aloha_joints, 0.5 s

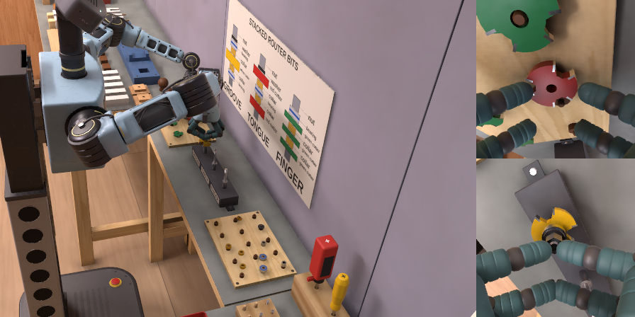R joints 113 0 -116 82 118 -69 95, 450 56 102, 1 0 -100, 91 -40 1, 3, tips 19 -10 109, 19 9 110, -19 5 107, -19 -5 107. L joints 97 67 -116 90 -63 67 -1, 473 312 21, -5 -39 -92, 97 -24 5, 32, tips 19 24 109, 19 -24 109, -19 -24 109, -19 24 109. Torso joints 652. Base. Camera 7 -1347 1044, 31 76 -57, 94 -32 9
[1.693, 1.163, -2.016, 1.567, -1.099, 1.163, -0.024, 0.29, 0.019, 0.024, 0.109, 0.019, -0.024, 0.109, -0.019, -0.024, 0.109, -0.019, 0.024, 0.109, 1.976, 0.006, -2.028, 1.433, 2.056, -1.210, 1.661, 0.03, 0.019, -0.010, 0.109, 0.019, 0.009, 0.110, -0.019, 0.005, 0.107, -0.019, -0.005, 0.107, 0.652, 0.000, 0.000, 0.000]

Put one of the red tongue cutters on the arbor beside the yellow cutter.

[1.694, 1.163, -2.016, 1.568, -1.100, 1.163, -0.023, 0.29, 0.019, 0.024, 0.110, 0.019, -0.024, 0.109, -0.019, -0.024, 0.109, -0.019, 0.024, 0.109, 1.994, -0.002, -2.043, 1.449, 2.079, -1.196, 1.882, 0.00, 0.019, 0.003, 0.097, 0.019, -0.012, 0.089, -0.019, -0.012, 0.090, -0.019, 0.011, 0.091, 0.652, 0.000, 0.000, 0.000]
